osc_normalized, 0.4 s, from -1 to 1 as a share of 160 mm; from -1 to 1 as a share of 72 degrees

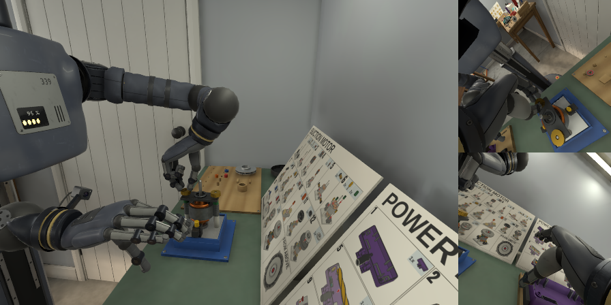R 414 -126 125, 76 11 -64, 65 -3 76, 96, tips 15 -12 123, 21 106 124, 4 106 125, -13 107 122, -28 104 102. L 388 78 141, 1 0 -100, 99 -15 1, 10, tips 15 -35 124, 24 -61 126, 6 -58 125, -10 -40 66, -21 -39 60. Base. Camera 561 -421 372, -12 95 -28, 99 12 -1

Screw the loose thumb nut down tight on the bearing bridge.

[0.000, 0.000, 0.000, 0.000, 0.000, 0.000, -1.00, 0.000, 0.000, 0.000, 0.000, 0.000, 0.000, 0.000, 0.000, 0.000, 0.000, 0.000, 0.000, 0.000, 0.000, 0.000, -0.004, 0.010, 0.021, 0.003, 0.003, 0.540, 0.79, 0.000, 0.000, 0.000, -0.007, 0.016, -0.003, 0.000, 0.014, -0.006, 0.000, 0.000, 0.000, 0.000, 0.000, 0.000, 0.000, 0.000, 0.000]
